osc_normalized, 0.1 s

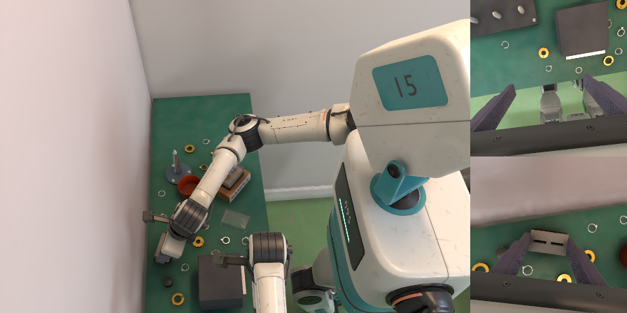R 556 -104 44, 34 -17 -93, -28 -96 7, 69. L 321 99 182, 0 0 -100, 0 -100 0, 128. Base. Camera 391 417 1145, -3 -59 -80, -100 5 0

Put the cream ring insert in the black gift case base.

[0.004, -0.008, -0.007, 0.029, 0.040, -0.001, 0.02, 0.000, 0.000, 0.000, 0.000, 0.000, 0.000, -1.00, 0.000, 0.000, 0.000]
